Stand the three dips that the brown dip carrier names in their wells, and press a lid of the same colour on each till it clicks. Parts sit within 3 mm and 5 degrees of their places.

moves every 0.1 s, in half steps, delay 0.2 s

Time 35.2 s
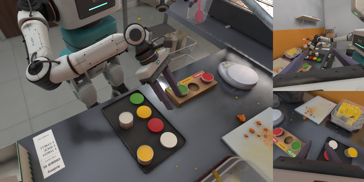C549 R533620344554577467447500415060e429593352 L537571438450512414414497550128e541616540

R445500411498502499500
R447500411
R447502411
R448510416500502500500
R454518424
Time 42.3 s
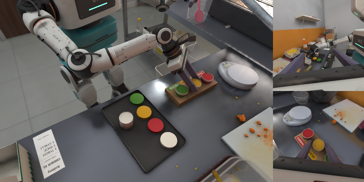C549 R565635381562576480470500405060e453598370 L537571438450512414414497550128e541616540

R468444467500500500508
R450460447
R438480434500502500500
R433494430
R433500430
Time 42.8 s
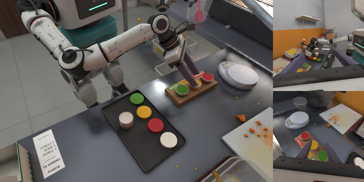C549 R558621374562576480470500405060e448592363 L538571438450512414414497550128e541616540

R433500430
R433500430
R433502430
R435502431
R435508431500502500500
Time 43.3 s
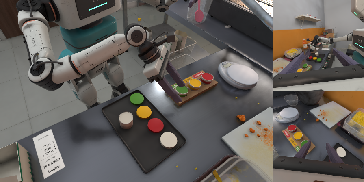C549 R539620354562575479469500405068e428594351 L537571438450512414414497551128e541616540

R438518434
R452538449
R466558466
R483556483
R495544493
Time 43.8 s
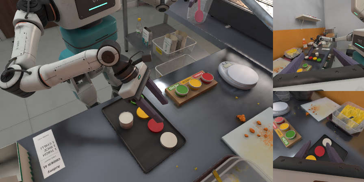C549 R522625337563575479468500405068e409597347 L537571438450512414414497551128e541616540

R500526500
hold
hold
hold
R500514500
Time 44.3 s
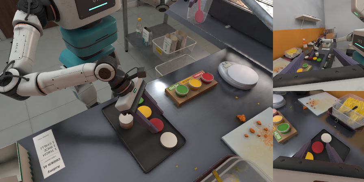C549 R520634334562575479468500405068e405601347 L537571438450512414414497550128e541616540

R500528500500500500497
R500530500
R500520500
R500512500
hold
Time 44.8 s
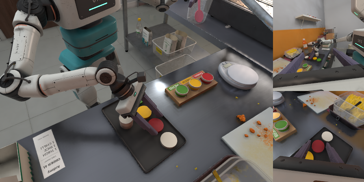C549 R520639334562575479468500405068e404603348 L537571438450512414414497550128e541616540

R500500500500500500497
hold
R500498500500500500497
hold
R500500500500500500497
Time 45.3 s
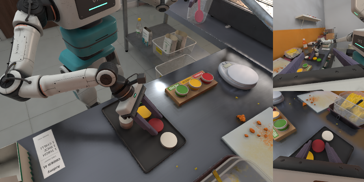C549 R520640334562575479468500405059e404603348 L537571438450512414414497550128e541616540

hold
R500500500500500500497
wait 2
R500486500
R500470500
R500454500
R503444503
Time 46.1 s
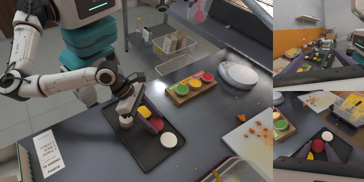C549 R520638334562575479468500405057e404603348 L537571438450512414414497550128e541616540

R517440520
R536444538502496501500
R554462557
R565482569500496500500
R568494574498494499500
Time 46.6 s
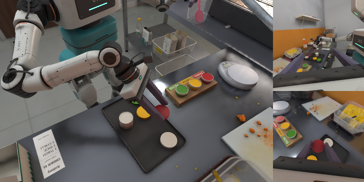C549 R526623340562576480470500405057e411597347 L537571438450512414414497550128e541616540

R570498575498494499500
R570500575500496500500
R570500575500496500500
R570500575500494500500
R570500575500494500500
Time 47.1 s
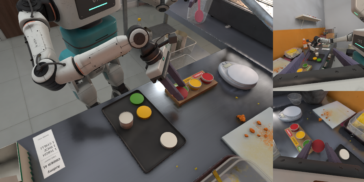C549 R545622361563576483474500403057e432596353 L537571438450512414414497550128e541616540

R570500575500494497500
R570500575500494497500
R565502571500496500500
R559508566500496500500
R545516549
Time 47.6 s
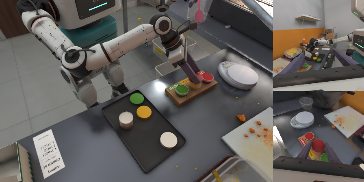C549 R565622382564576486479500402057e451593366 L537571438450512414414497550128e541616540

R528520529500498497500
R512514513
hold
hold
hold
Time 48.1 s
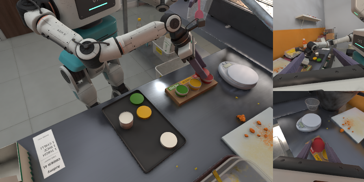C549 R573626392564575487481500402057e460592377 L537571438450512414414497550128e541616540

R515506497498498490500
R528510495496498480500
R526512494495500478500
R521508497497500479500
R514506499
R510504498
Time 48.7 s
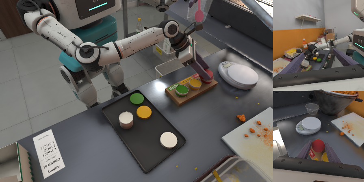C549 R578628391573567486482499402057e459596376 L538571438450512414414497550128e541616540

R507504498502500510500
R504508498504500520500
R500510500505500522500
R497510500503500518500
R499504502501500511500
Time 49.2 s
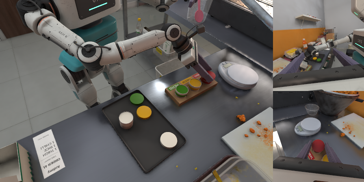C549 R581629390571569487482500402057e461595379 L537571438450512414414497550128e541616540

hold
R500502500
hold
hold
hold
R500502500500500500510
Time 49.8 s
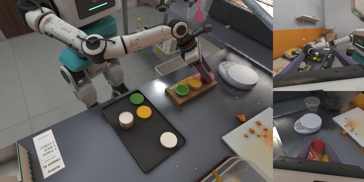C549 R580631391565575488482500402057e464592382 L537571438450512414414497550128e541616540

hold
hold
hold
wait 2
R500490500
R500478500
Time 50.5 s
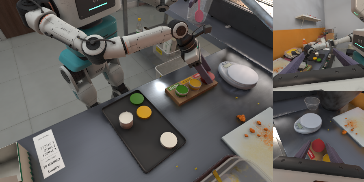C549 R580631391564576488482500402067e464592382 L537571438450512414414497550128e541616540

R501474498
R503482500
R503494500
hold
hold
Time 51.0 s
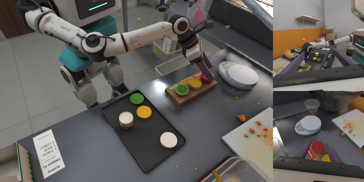C549 R580627391564576488482500402067e465590382 L537571438450512414414497550128e541616540

R500500500500500500460
R500500500500500500460
R500500500500500500460
hold
hold
R500500500500502500478
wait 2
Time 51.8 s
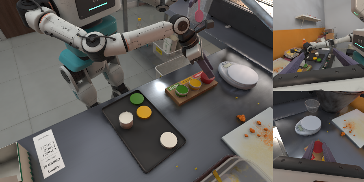C549 R581627391564575488482500402028e465589383 L537571438450512414414497550128e541616540

hold
R500508500
R500518500
R498528499
R497532497
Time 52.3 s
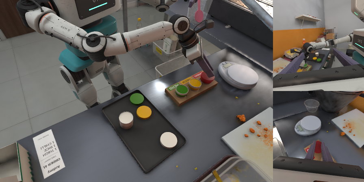C549 R581627391564575487481500402024e465590383 L537571438450512414414497550128e541616540

R495544496
R494558495502500504500
R491570495
R490580494
R490582494
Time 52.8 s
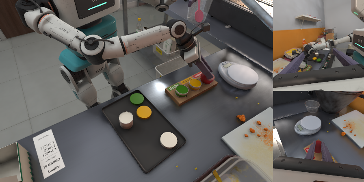C549 R581629391568572487482500402024e463593381 L537571439450512414414497550128e541616540

hold
hold
hold
R493556489
R498532490
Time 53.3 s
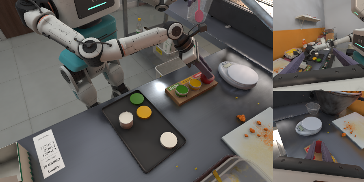C549 R581629391571570488483500401024e462594380 L536571439450512414414498550128e541616540

R501506493
R501480493501502511539
R483460483500506506500
R457452476502510501500
R434468460502512501500
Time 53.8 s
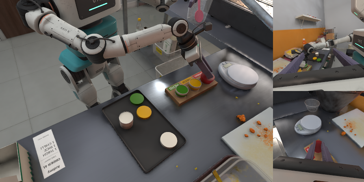C549 R581628390565575488482500402024e464590382 L538571438450512414414497550128e541616540

R422486452500512503500
R417498450500514503500
R414500450500514503500
R414502450500514503500
R414504450502514501500
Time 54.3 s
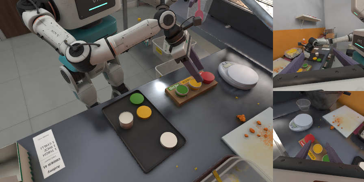C549 R563620380562576481471500404063e453590367 L538571438450512414414497551128e541616540

R415502449502514501500
R415502449500514503500
R414502450502512504500
R414502450500512503500
R414504450500514503500
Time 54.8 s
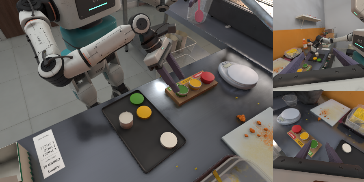C549 R537620364558577473458500409063e431594352 L537571438449512414414497551128e541616540

R415506451500514503500
R421512454502514501500
R432522460502512501500
R455530472500508503500
R478532486500506503500
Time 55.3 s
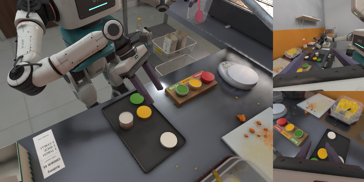C549 R516621352554577467448500415063e414595347 L537571438449512414414497551128e541616540

R491522495
hold
hold
hold
R502520501
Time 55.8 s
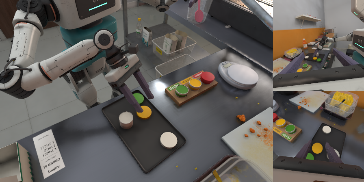C549 R509627348552578465444500417063e407597347 L537571438450512414414497550128e541616540

R502542501
R500550500
R500546500
R498536499
R498526499
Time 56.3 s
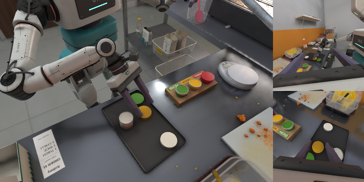C549 R510636348551578465444500417063e406601347 L537571438450512414414497550128e541616540

R500514500
hold
hold
R500500500500500500497
hold
hold
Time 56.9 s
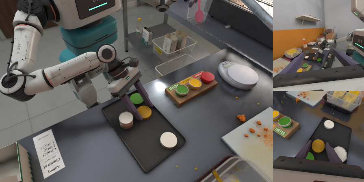C549 R510640348552578465444500417063e405603348 L537571438450512414414497550128e541616540

R500500500500500500497
hold
R500500500500500500497
hold
hold
R500500500500500500497
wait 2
R500486500
R500470500
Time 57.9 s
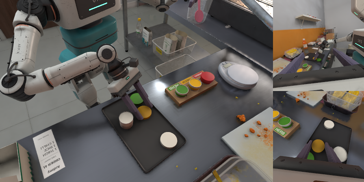C549 R510640348552578465443500417057e405603348 L537571438450512414414497550128e541616540

R500454500
R503444503500498500500
R523440517500492500500
R548444533500488500500
R569462548500486500500
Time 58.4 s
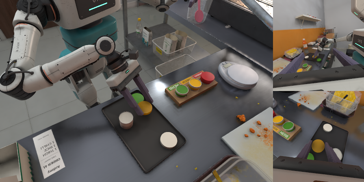C549 R510631348552578465444500417057e407599347 L537571438450512414414497550128e541616540

R584482559500484500500
R589494562500482500500
R590498564500482500500
R590500564498482499500
R589500562500484497500
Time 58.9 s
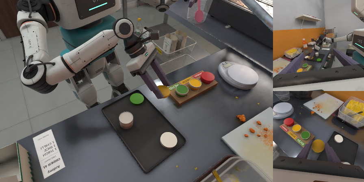C549 R532622364556578474458500409057e432595353 L537571438450512414414497550128e541616540

R586504560501484498500
R578508556501484498500
R559516542500488497500
R536522525498492499500
R517516511
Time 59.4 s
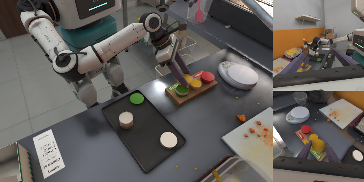C549 R553623379559579482471500404057e447593363 L537571438450512414414497550128e541616540

hold
hold
hold
R515506495499500489500
R529510491494500479500
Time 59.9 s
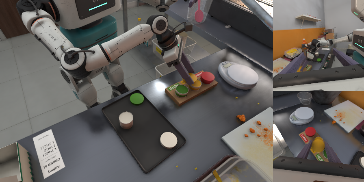C549 R558626383560578484475500403057e450594366 L537571438450512414414497550128e541616540

R526512494494500476500
R520508496496500480500
R514506496496500489500
R511504496500500497500
R507506498503500508500
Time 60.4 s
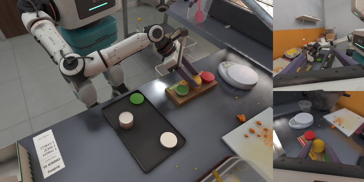C549 R563628381572567481475500403057e447600365 L537571438450512414414497550128e541616540

R503508500504500520500
R500510500505500522500
R499508502504500520500
R497504500504500511500
hold
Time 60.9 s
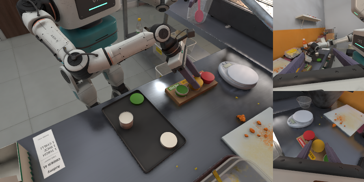C549 R565630381565574483475500403057e452596368 L537571438450512414414497550128e541616540

R500502500
hold
R500502500500500500510
hold
hold
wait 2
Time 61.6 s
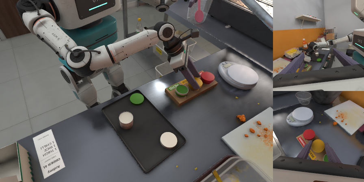C549 R565631381561578484475500403057e454595369 L537571438450512414414497550128e541616540

hold
R500496500
R501484498
R501474498
R503478500
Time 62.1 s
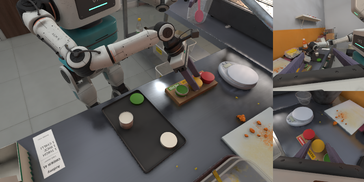C549 R565631381561578484475500403067e454595369 L537571438450512414414497550128e541616540

R503488500
R502496501
hold
R500500500500500500460
R500500500500500500460
R500500500500500500460
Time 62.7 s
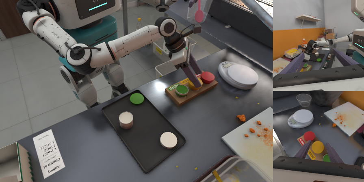C549 R565626381561578484475500403067e454593369 L537571438450512414414497550128e541616540

hold
hold
R500502500500500500476
hold
hold
hold
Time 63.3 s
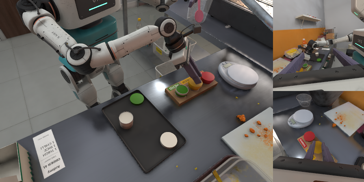C549 R565627381561578484475500403027e454593369 L537571438450512414414497550128e541616540

R498508499
R498518499
R498526499
R497530500
R496544499500500503500
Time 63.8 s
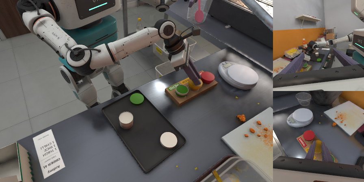C549 R565629381561577484475500403024e454594369 L537571438450512414414497550128e541616540

R494556498
R491568498
R490578497
R490580497
hold
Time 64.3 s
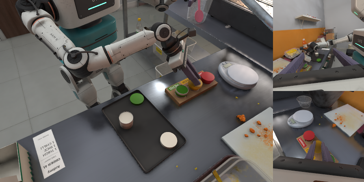C549 R565629381566573483475500403024e452596368 L536571439450512414414498550128e541616540

hold
R494556498
R498530499
R500506500
R500482500502500510540
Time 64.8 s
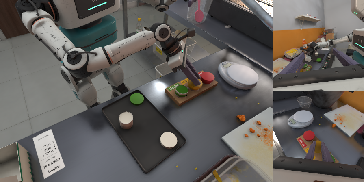C549 R565629381565574483475500403024e452596368 L537571439450512414414497550128e541616540

R480460496500498506500
R454450489500496503500
R429468482502494501500
R413486479502492501500
R406496478500492503500
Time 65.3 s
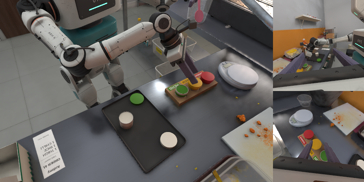C549 R558621379561578485477500403062e451591366 L537571439450512414414497551128e541616540

R406500478500492503500
R406502478502492504500
R406502478502492504500
R406502478500492503500
R406504478502492501500
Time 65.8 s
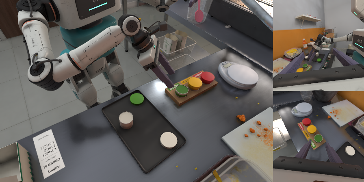C549 R533620373561579490484500401064e430594352 L537571438450512414414497551128e541616540

R406510478500492503500
R410520479500494503500
R429540484500494503500
R452558488500492503500
R477556493
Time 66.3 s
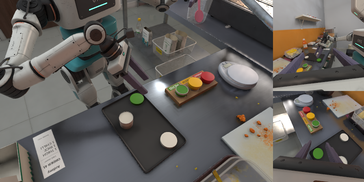C549 R508623367561579494491499400064e403596346 L537571438449512414414497551128e541616540

R491544498502498501500
R499526502
hold
hold
hold
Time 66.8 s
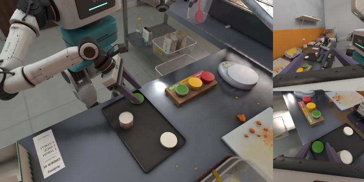C549 R503635366560580497495500400064e393600347 L537571438450512414414497550128e541616540

R501510498
R501520498
R500522500
R500516500
R500512497
R498510493
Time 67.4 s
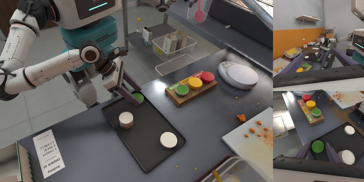C549 R503638366560580497494500400064e392602348 L537571438450512414414497550128e541616540

R498508490
R499506492
R501504496
hold
hold
